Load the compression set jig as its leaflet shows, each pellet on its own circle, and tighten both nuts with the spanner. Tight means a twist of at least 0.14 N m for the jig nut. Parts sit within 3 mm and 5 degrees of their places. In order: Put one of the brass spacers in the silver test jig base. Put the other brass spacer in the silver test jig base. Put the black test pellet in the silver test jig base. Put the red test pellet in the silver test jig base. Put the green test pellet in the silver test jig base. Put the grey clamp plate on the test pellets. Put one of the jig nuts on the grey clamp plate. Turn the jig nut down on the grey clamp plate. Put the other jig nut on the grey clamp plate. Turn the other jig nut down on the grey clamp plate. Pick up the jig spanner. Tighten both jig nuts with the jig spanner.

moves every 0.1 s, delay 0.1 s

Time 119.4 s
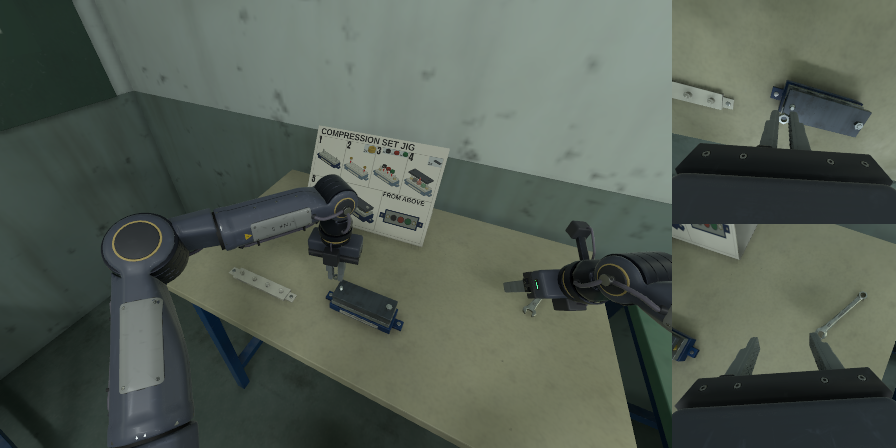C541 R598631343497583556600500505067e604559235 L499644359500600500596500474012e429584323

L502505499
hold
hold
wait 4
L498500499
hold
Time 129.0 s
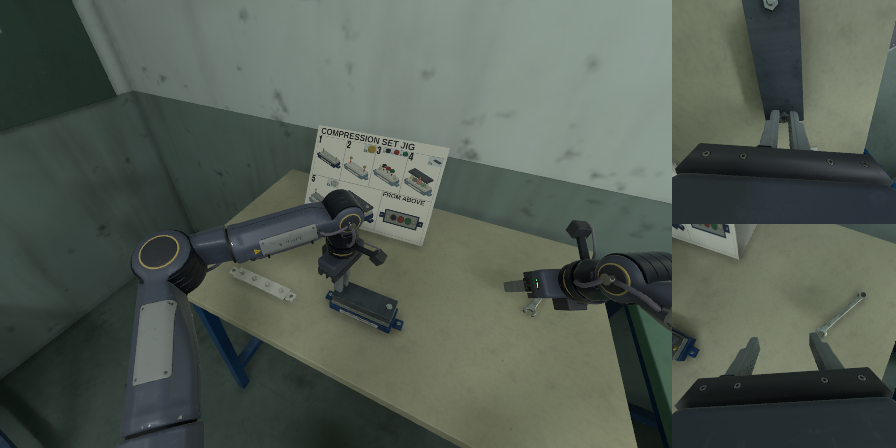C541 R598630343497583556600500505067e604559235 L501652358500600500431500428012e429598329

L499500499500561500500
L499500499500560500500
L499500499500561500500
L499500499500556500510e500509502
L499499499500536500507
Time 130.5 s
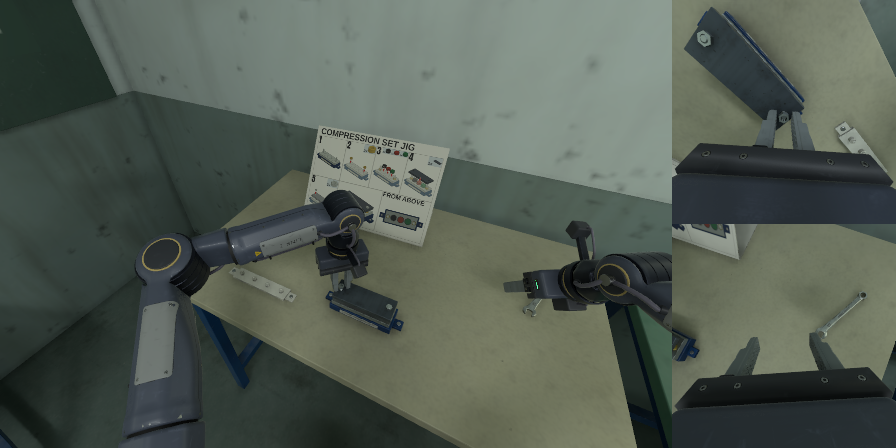C541 R598631343497583556600500505067e604559235 L501652358500600500408500461019e429600330

L499499499500439500500e500491497
L499500499500439500500
L499500500500441500500
L499499499500440500500e501491497
L500499499500439500500
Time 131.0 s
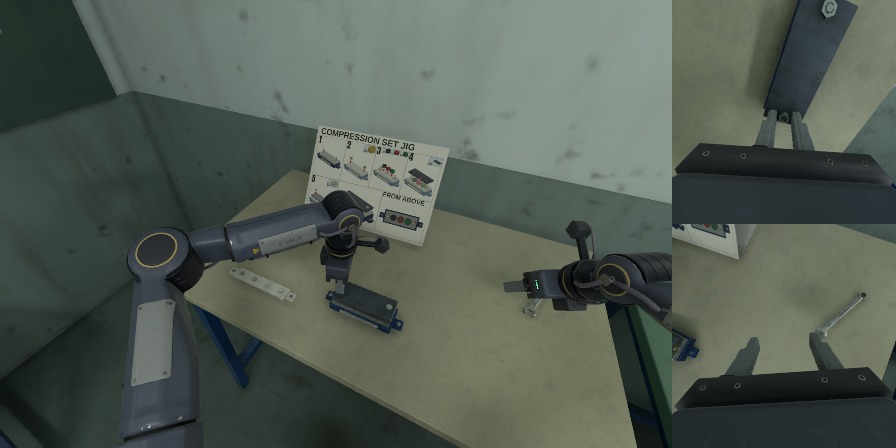C541 R598631343497583556600500505067e604559235 L501652358500600500491500400019e429595328

L499499499500441500500
L499499500500441500500
L499499499500440500500e502490496
L500499499500439500500
L499499499500440500500
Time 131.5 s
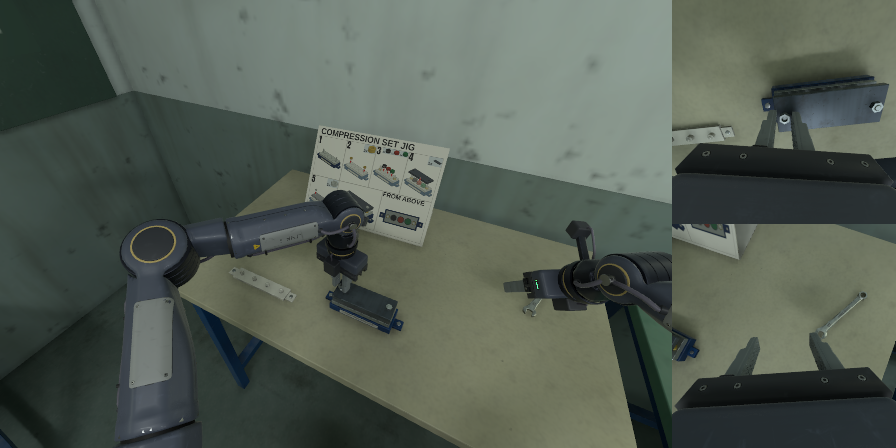C541 R598631343497583556600500505067e604559235 L501652358500600500585500447019e430589326

L499499499500441500500
L499499499500441500500e503489495
L500499499500439500500
L499500499500440500500
L499499499500440500500
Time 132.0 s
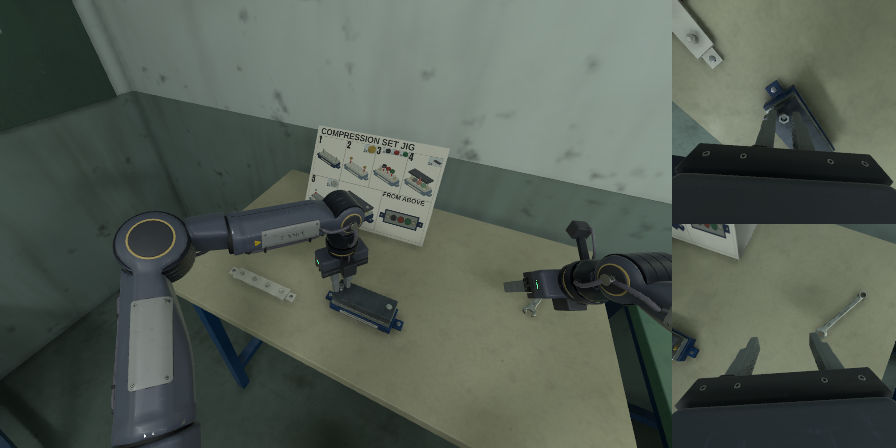C541 R598631343497583556600500505067e604559235 L501652358500600500586500550019e432583323

L499499499500441500500e505490495
L499499499500444500500
L500500499500465500500
L499499499500486500500
hold
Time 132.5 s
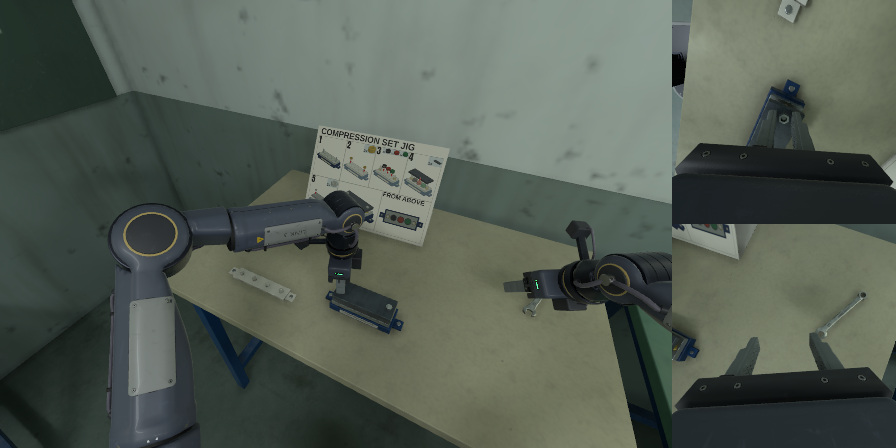C541 R598631343497583556600500505067e604559235 L501652358500600500508500600019e435577320

hold
L500499499500500500490
hold
hold
hold
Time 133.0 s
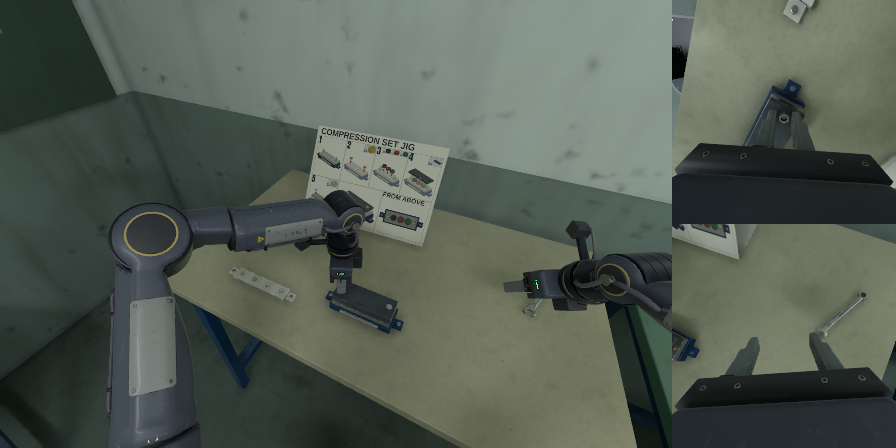C541 R598631343497583556600500505067e604559235 L501652358500600500506500600019e435577320

hold
hold
hold
hold
L499500499500504500497
L499500499500525500497
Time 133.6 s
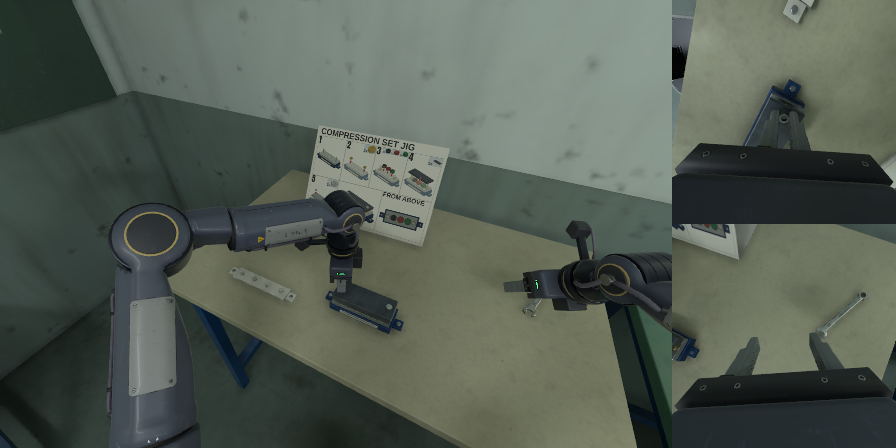C541 R598631343497583556600500505067e604559235 L501652358500600500506500600013e435577320

L499500499500547500497
L499500500500557500497
L499500500500559499506e493516508
L499500500501560499500
L499500500501560499500
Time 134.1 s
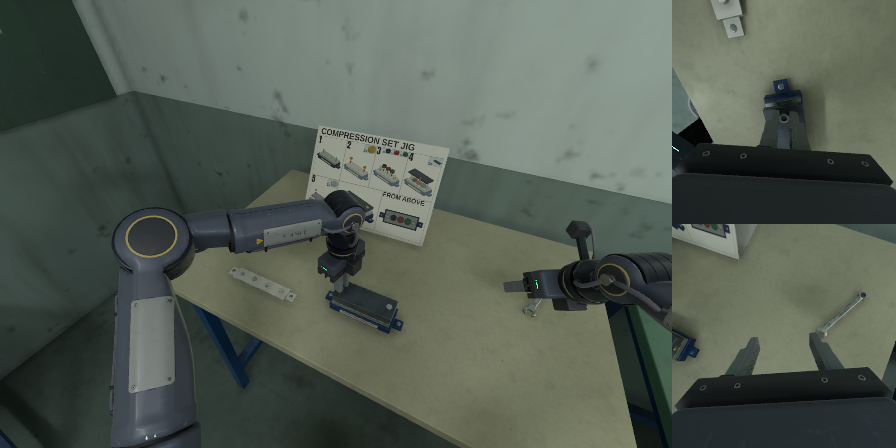C541 R598631343497583556600500505067e604559235 L501652358500600500574501567013e433582323

L499500500501561500500
L499500500500559500500e496515507
L499500500500559500500
L499500500501560500500
L499500500501561499500
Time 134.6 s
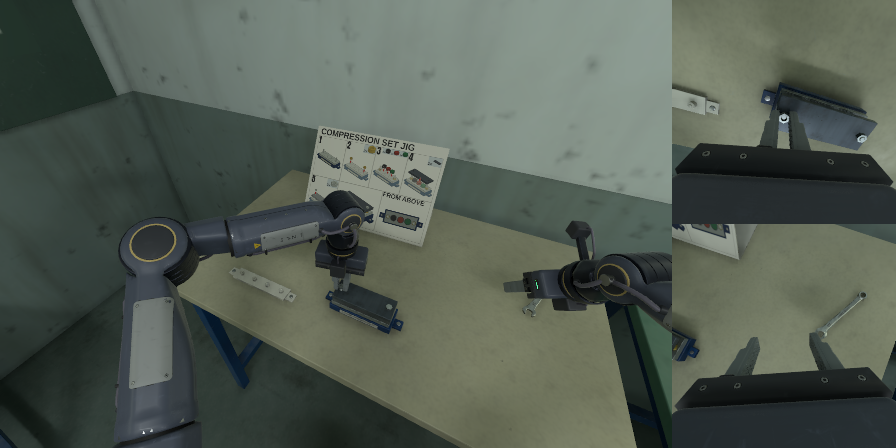C541 R598631343497583556600500505067e604559235 L501652358500600499594500465012e430589326

L500500500500560499500e497514505
L500500500500559500500
L500500500501560500500
L500500500501560499500e498513504
L500500499500559500500
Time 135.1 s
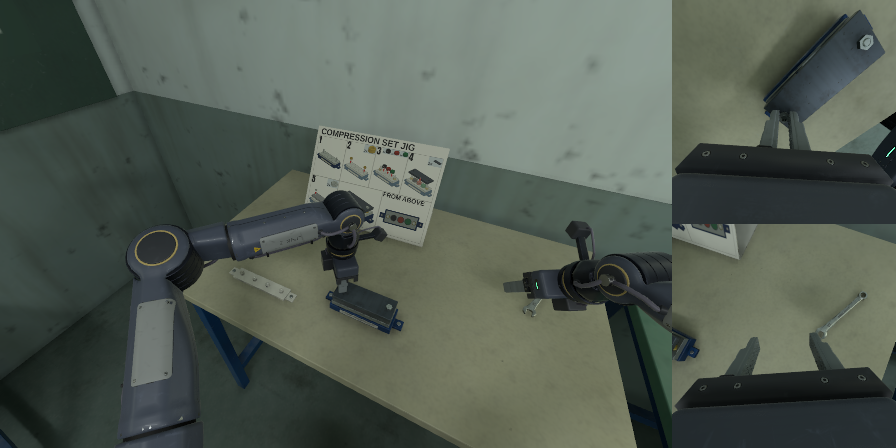C541 R598631343497583556600500505067e604559235 L501652358500600500511500401012e429594328

L500500499500560500500
L500500499500559500500
L500500499500560499500e500512504
L499500499500559499500
L499500499500560500500
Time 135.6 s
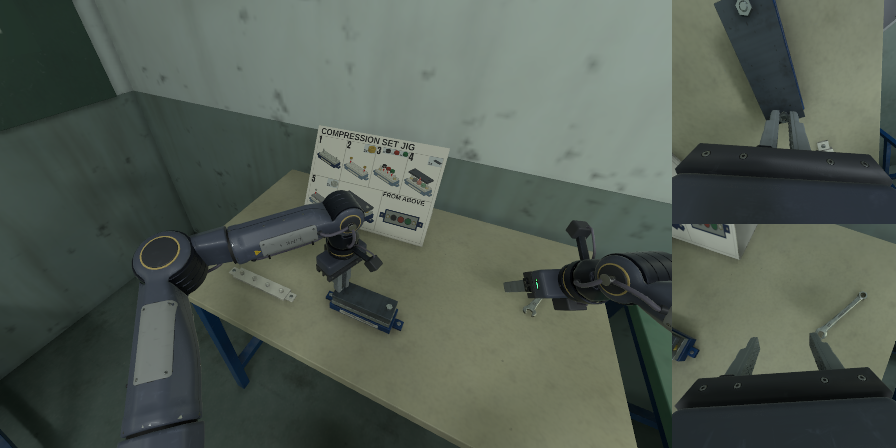C541 R598630343497583556600500505067e604559235 L501652358500600500417500444012e429600330

L499500499501560500500e501510503
L499500499500561500500
L499500499500556500510
L499500499500535500507
L499500499500513500500
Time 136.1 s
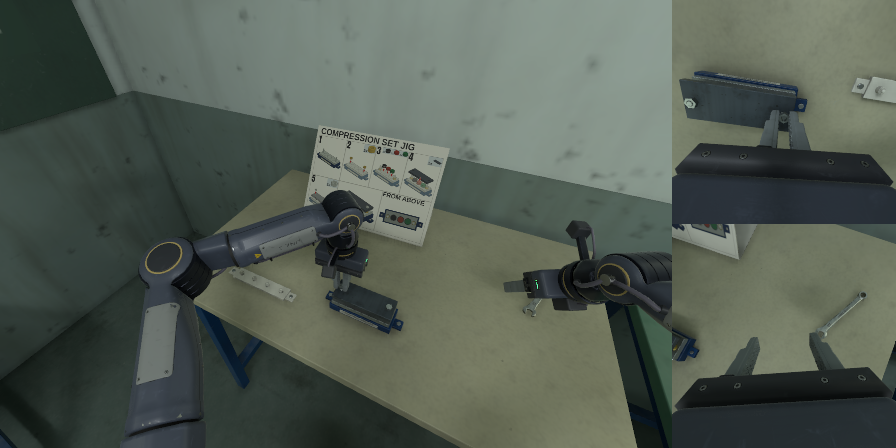C541 R598631343497583556600500505067e604559235 L501652358500600500411500547012e428604331

hold
hold
hold
L499499499500496500500
L499499499500476500500e500500500
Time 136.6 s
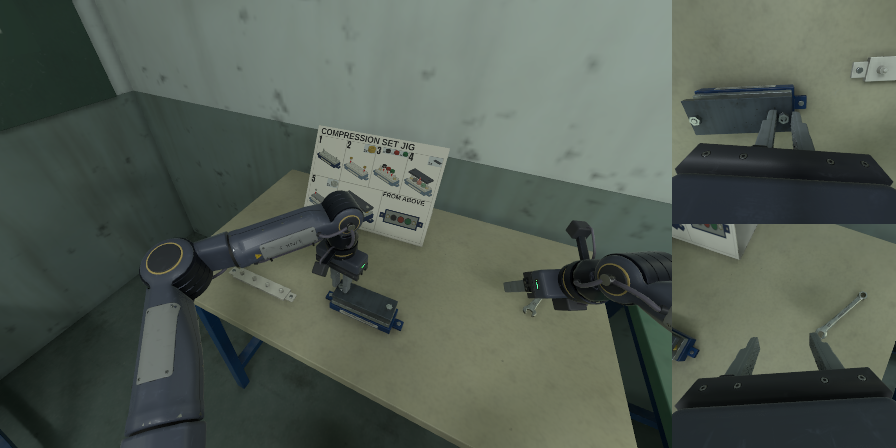C541 R598631343497583556600500505067e604559235 L501652358500600500417500556019e429604331

L500499499500454500500
L500499499500442500500
L499499499500441500500e500492498
L499499499500440500500
L499499499500440500500
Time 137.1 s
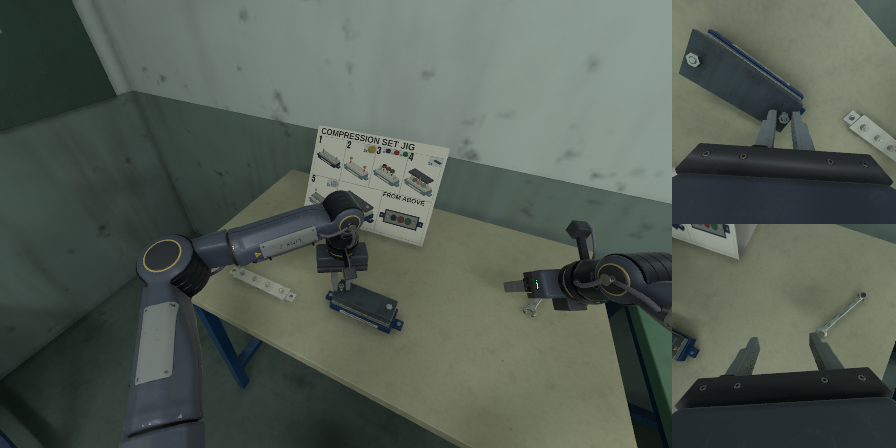C541 R598630343497583556600500505067e604559235 L501652358500600500402500482019e429602330

L500499499500440500500e500493498
L499499499500441500500
L499500500500440500500
L499499500500440500500
L499499499500440499500e500492497
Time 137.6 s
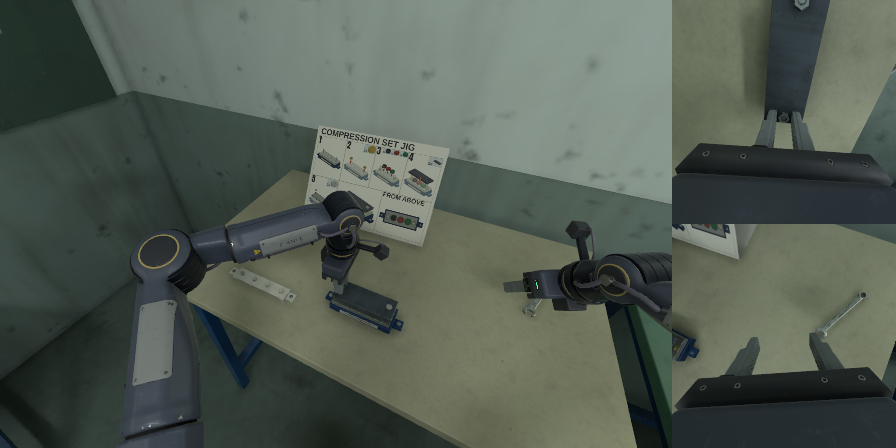C541 R598631343497583556600500505067e604559235 L501652358500600500470500405019e429597329

L499499499501441499500
L499500499500440500500
L500499499500439500500
L500499499500440500500e503491497
L499499499500440500500
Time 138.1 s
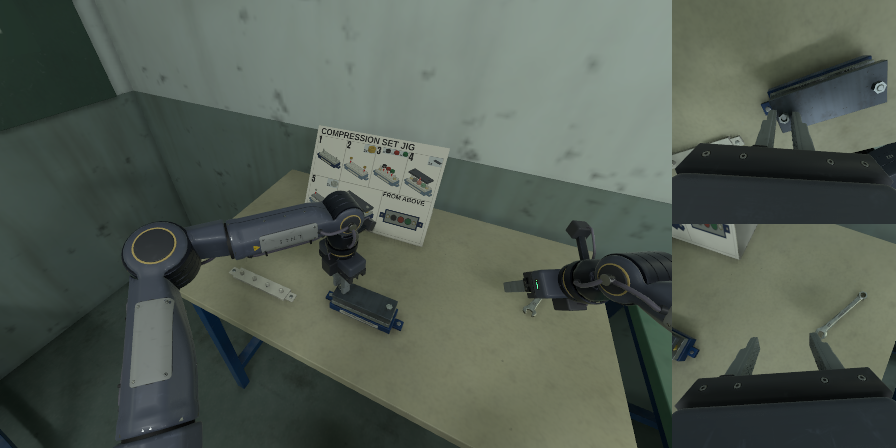C541 R598631343497583556600500505067e604559235 L501652358500600500571500430019e430591326

L499500499500440500500
L499499499500440500500
L499499499500439500500
L500499499500441500500e504490495
L499499499500441500500
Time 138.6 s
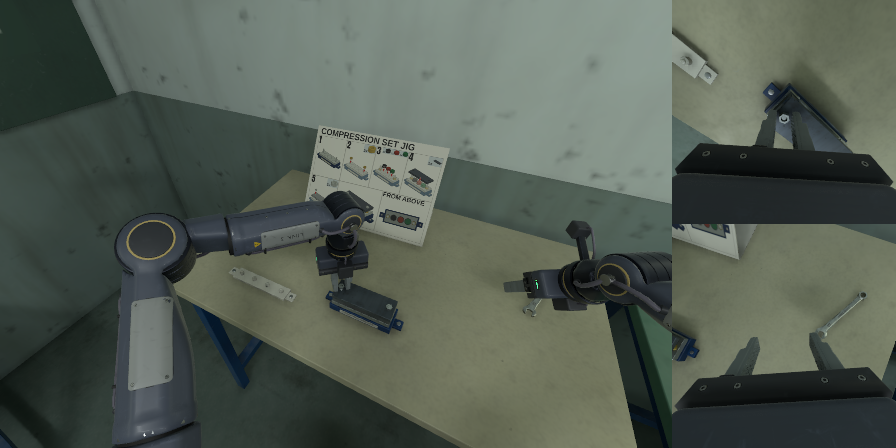C541 R598631343497583556600500505067e604559235 L501652358500600500595500531019e431584324

L499499499500441500500
L499499499500441499500
L499499499500444499500
L500499499500464500500e503495498
hold
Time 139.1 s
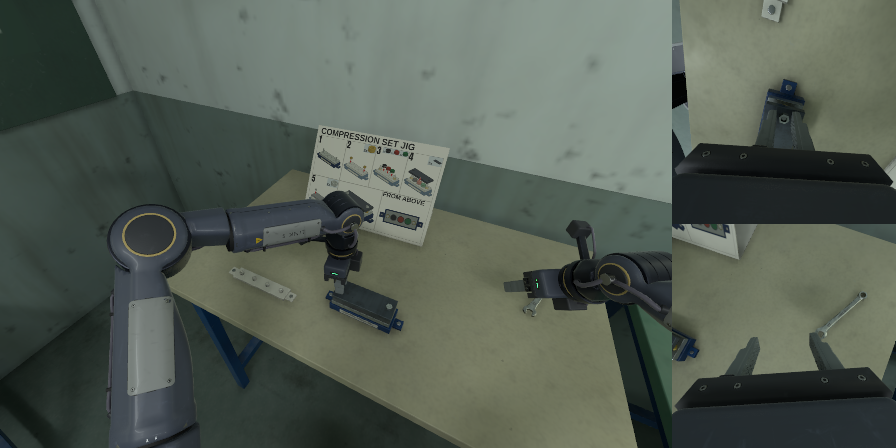C541 R598630343497583556600500505067e604559235 L501652358500600500519500598019e434577320

hold
L498499500500500500500
L499499499500500500490
hold
hold
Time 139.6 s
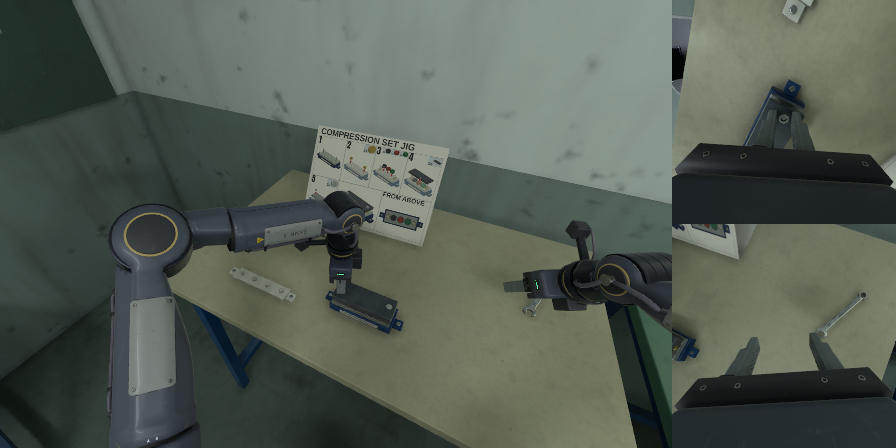C541 R598631343497583556600500505067e604559235 L501652358500600500506500600019e434578321

hold
L499499499500504500500
L499500499500524500500
L499500499500546500497
L499500499500558500497
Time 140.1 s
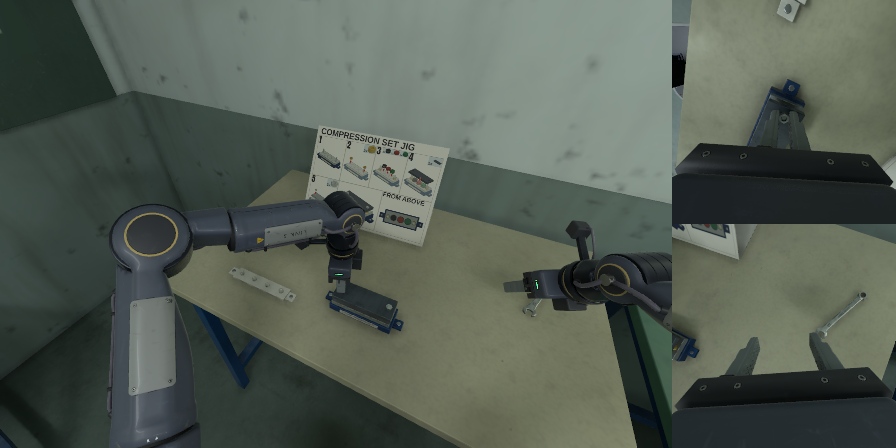C541 R598631343497583556600500505067e604559235 L501652358500600500520500598013e434578321

L499500499500560500497
L499500499500559499506e493515507
L499500499500559499500
L499500499500560500500
L499500500501560500500
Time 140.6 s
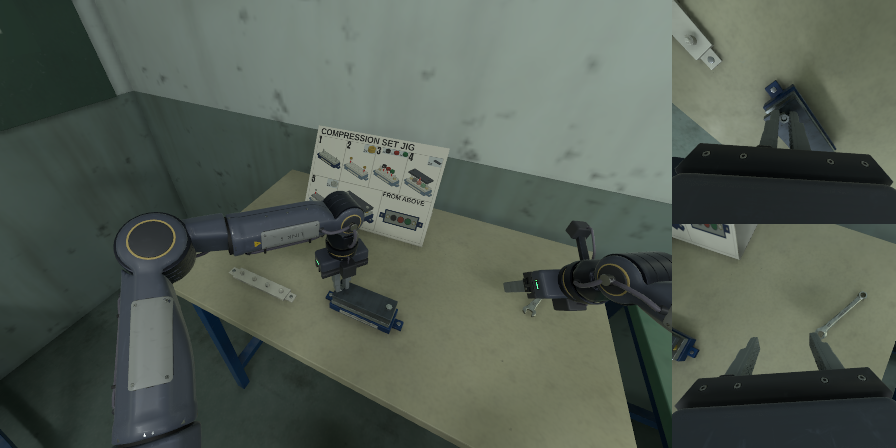C541 R598631343497583556600500505067e604559235 L501652358500600500592500539013e431585324

L499500500501560499500e495515506
L499500500500559499500
L499500500500560500500
L499500500501561500500e498513505
L499500500501561500500
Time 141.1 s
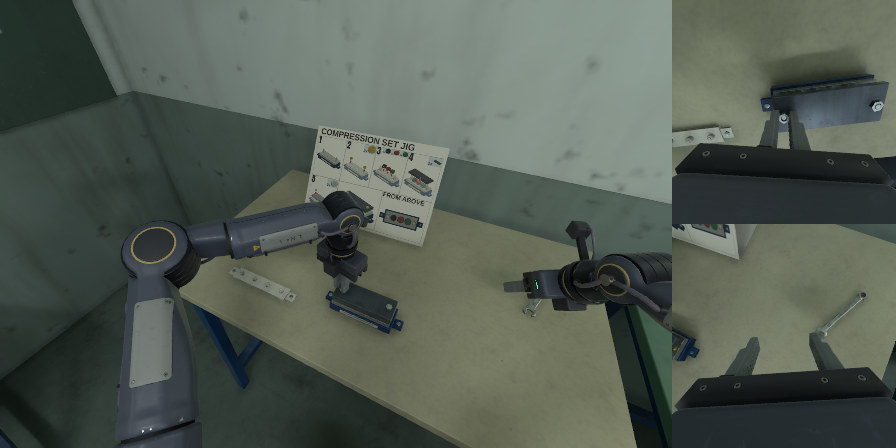C541 R598631343497583556600500505067e604559235 L501652358500600500570500429012e429591327

L499500500500560500500
L499500500500560500500e499513504
L499500500500560500500
L499500500500560500500
L499500500501560500500
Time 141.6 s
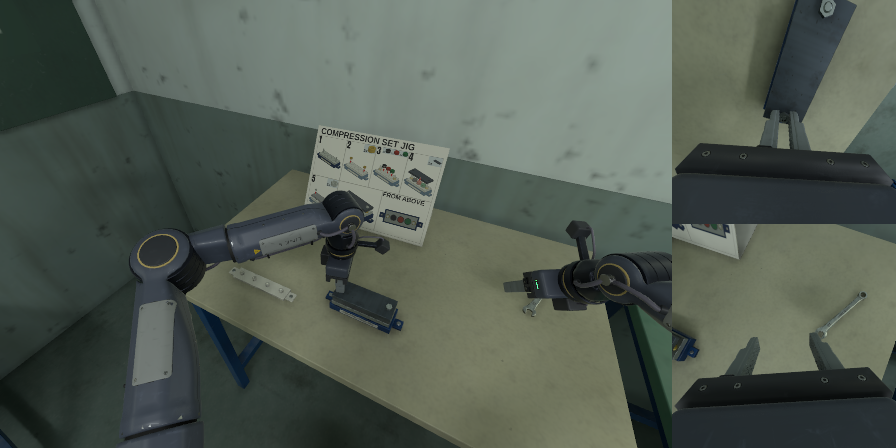C541 R598630343497583556600500505067e604559235 L501652358500600500468500405012e429597329

L499500500501560499500e498511503
L499500499500561500500
L499500499500561500500
L499500499500561500500e501510503
L499500499500560500500
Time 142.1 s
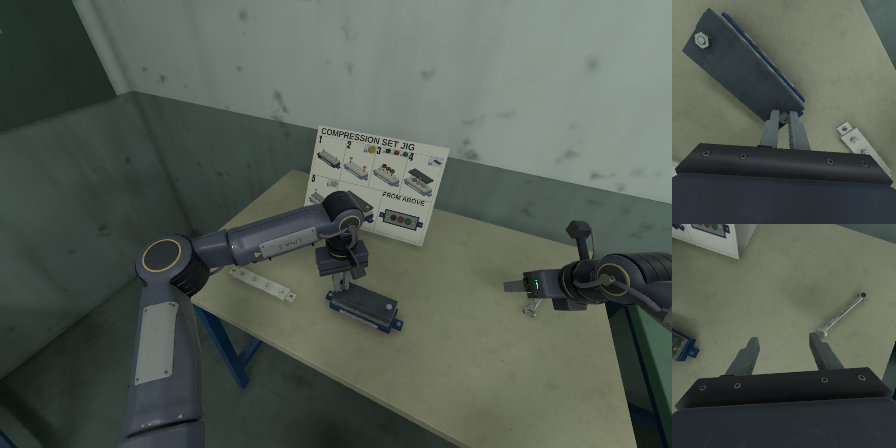C541 R598631343497583556600500505067e604559235 L501652358500600500401500485012e428602330

L499500499500556500510
L499500499501535500507
hold
L499499499500502500500
L499499499500496500500
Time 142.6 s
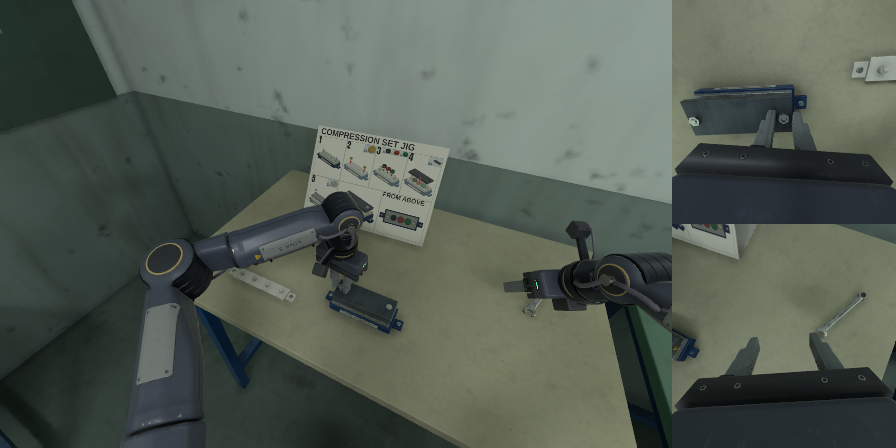C541 R598631343497583556600500505067e604559235 L501653358500600500418500557022e428605331

L500499499500476500500e501500500
L500499499500453500500
L499499499500442500500
L499499499500441500500e499493498
L499499499500441500500
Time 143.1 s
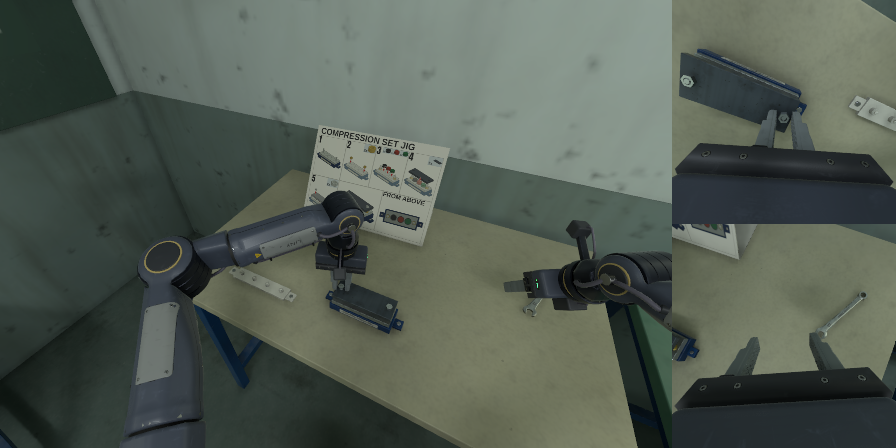C541 R598630343497583556600500505067e604559235 L501652358500600500400500504019e429602330

L499499500500441499500
L499499499500441499500e500493498
L499500499500441500500
L500500499500441500500
L500499499500441499500
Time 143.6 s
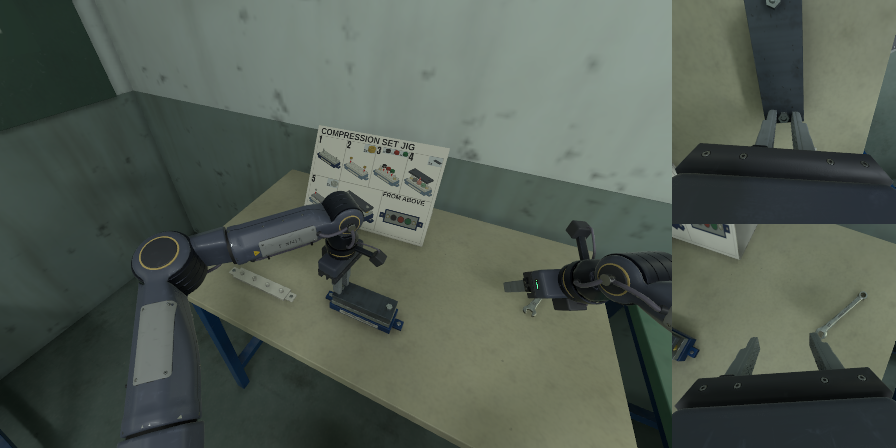C541 R598630343497583556600500505067e604559235 L501652358500600500450500414019e429598329

L499499499500440499500e500492497
L499499499500440500500
L499499499500441500500
L499499499500440500500e502490497
L499499499500440500500
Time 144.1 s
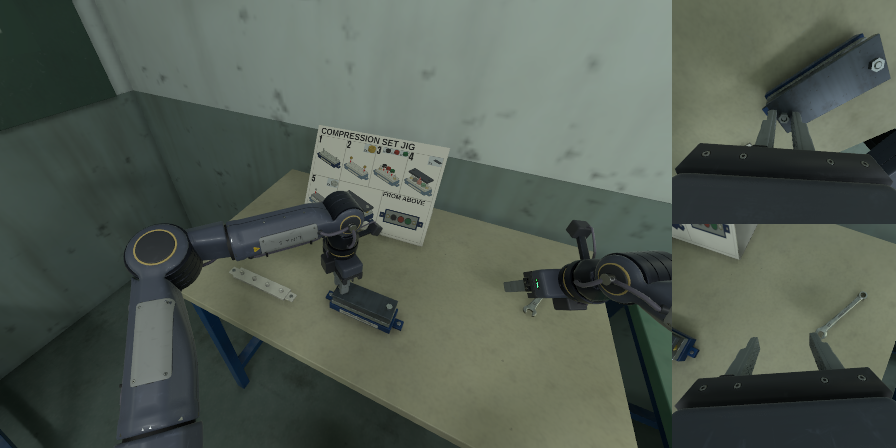C541 R598630343497583556600500505067e604559234 L501652358500600500553500415019e429592327

L499499500500440500500
L500499499500441500500
L500500499500440499500e503490496
L499499499500440499500
L499499499500441500500
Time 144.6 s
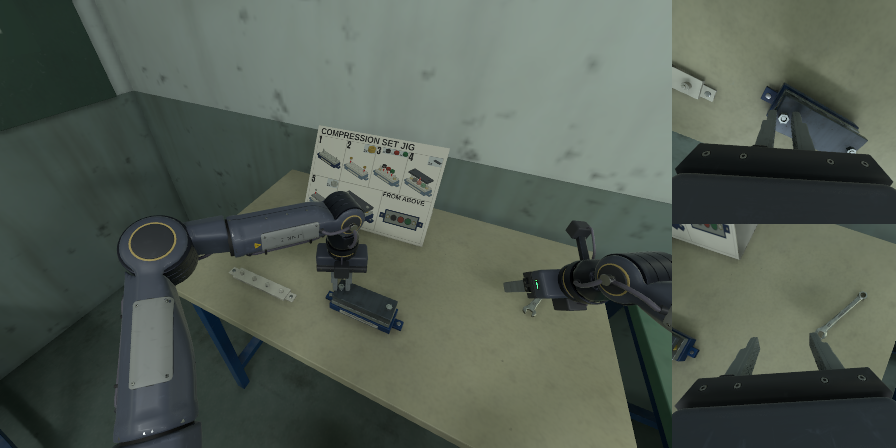C541 R598631343497583556600500505067e604559235 L501653358500600500600500508019e431586325

L499499499500441500500
L499500499500439500500e505489495
L499499499500440500500
L499499499500445500500
L499499499500464500500
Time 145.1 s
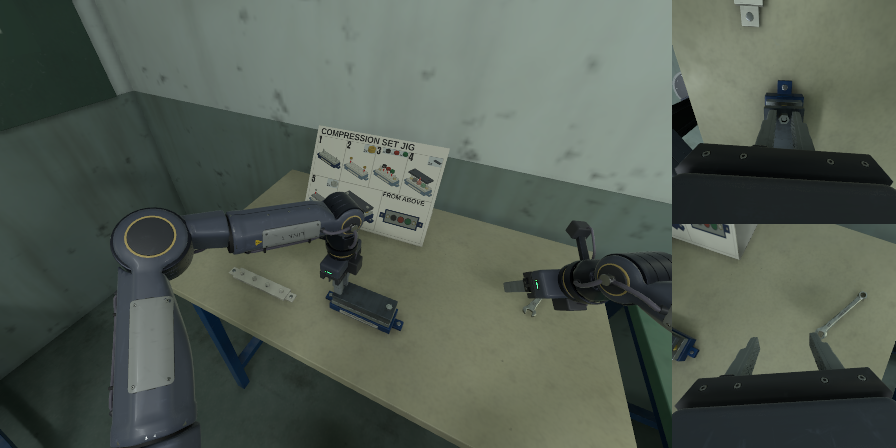C541 R598631343497583556600500505067e604559235 L501653358500600500540500592019e433580322

L499499499499486500500
hold
L499499499500500500500
hold
hold
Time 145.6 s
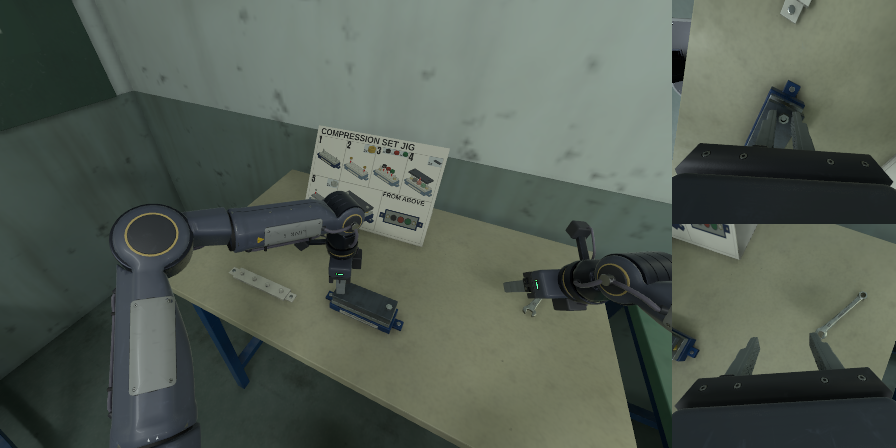C541 R598631343497583556600500505067e604559235 L501652358500600500508500600019e434578321

L499500500500500500490
hold
hold
hold
L500499499501504499500
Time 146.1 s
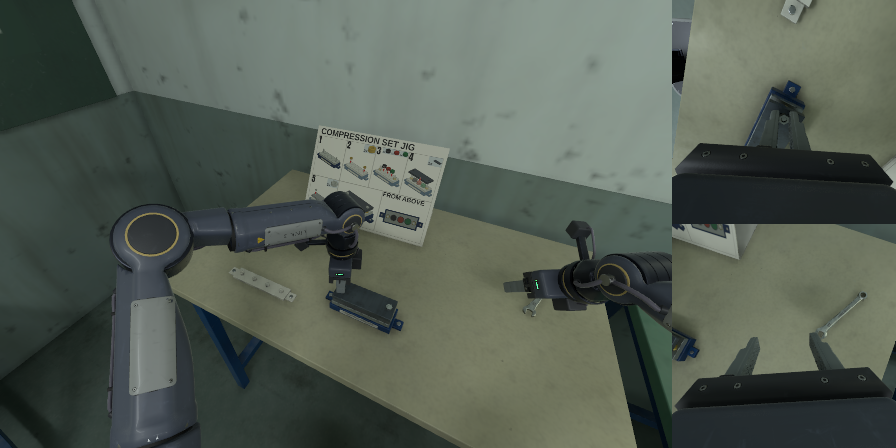C541 R598631343497583556600500505067e604559235 L501653358500600500508500600013e434578321

L500499499501524499500
L500499499500546500497e495513507
L500499499500558500497
L500499499500559500506
L500499499500560500500
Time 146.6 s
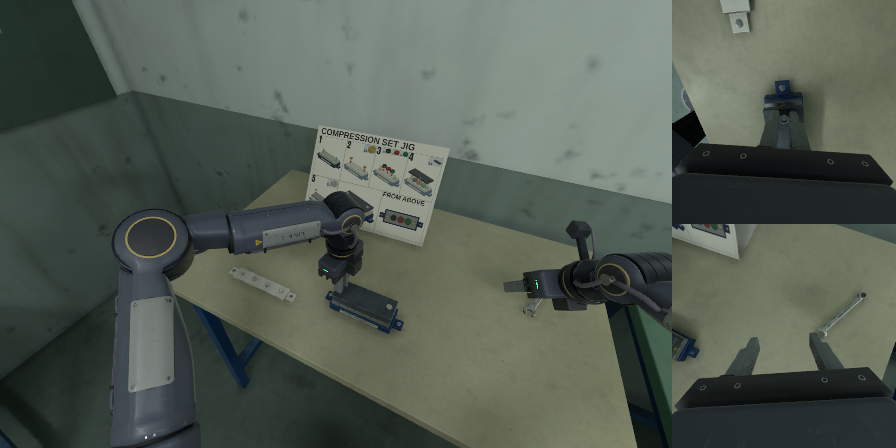C541 R598631343497583556600500505067e604559235 L501653358500600500568500574013e432582323

L500499499500560500500
L499499499500560499500e495514506
L499499499500559499500
L499499499500559500500
L499499499501559500500e497514506
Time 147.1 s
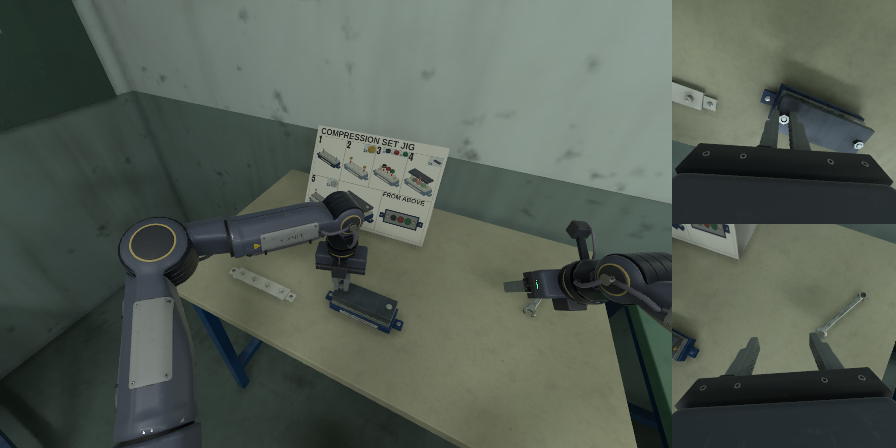C541 R598631343497583556600500505067e604559234 L501653358500600500597500474013e430588325

L499499499500561500500
L499499499500560500500
L499499499500559500500
L499499499500560500500e498513504
L499499499500561500500
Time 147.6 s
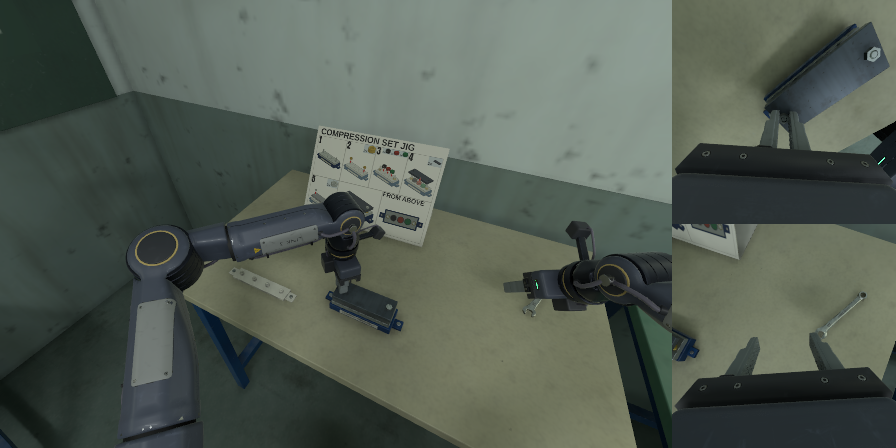C541 R598631343497583556600500505067e604559235 L501653358500600500521500402012e429594328

L499499499500559500500
L498499500500560500500
L498499500500559500500e498512503
L498499500500560500500
L499499500500560500500
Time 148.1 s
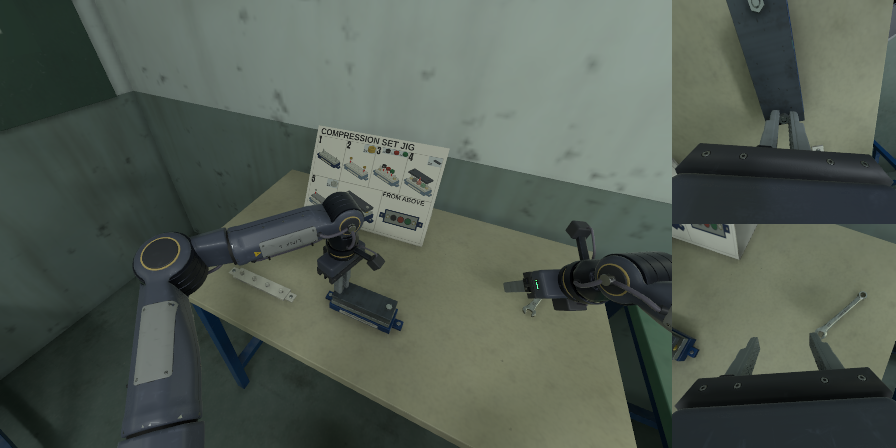C541 R598631343497583556600500505067e604559235 L501653358500600500423500436012e428600330

L499499500501560500500
L499499500501559500500e501510503
L499499500501559500500
L499499500500555500510
L499499500500536500507
